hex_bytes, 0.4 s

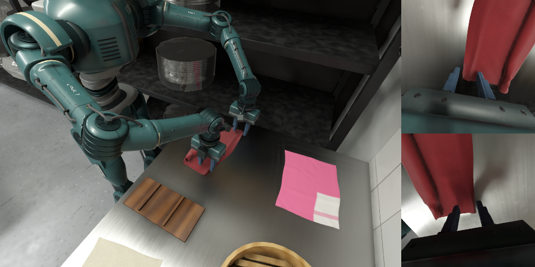R 40 631 502, -1 100 1, 82 1 -57, 39. L 186 631 691, -1 100 1, -83 -2 56, 39. Base. Camera 1522, 2 69 73, 100 -3 0

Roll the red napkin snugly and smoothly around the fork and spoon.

7FE8468F2800800800A4D7FF7A38EC7F08057FFA62800800800
